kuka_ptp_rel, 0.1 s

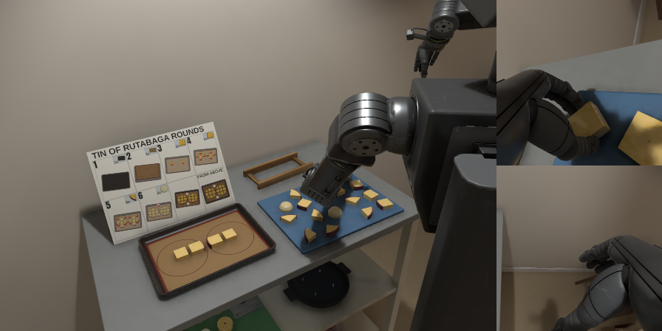R joints 123 13 -110 88 86 -69 77, 568 21 429, 0 0 -100, 100 0 0, 81, tips 13 -10 103, 18 89 104, 3 90 105, -11 90 102, -24 88 86. L joints 28 17 -23 69 17 -54 11, 616 209 27, 0 0 -100, -100 8 0, 31, tips 13 -18 105, 19 -61 106, 5 -61 105, -8 -34 52, -17 -34 47. Torso joints 862. Base. Camera -582 280 781, 83 21 -51, 21 -98 -6

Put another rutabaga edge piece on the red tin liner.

L: PTP_REL {A1 -0.04, A2 0.37, A3 0.18, A4 1.40, A5 0.18, A6 -1.25, A7 0.13}
L: GRIP(16.0)
L: SET_little({little_x -0.4, little_y 0.3, little_z -1.6})
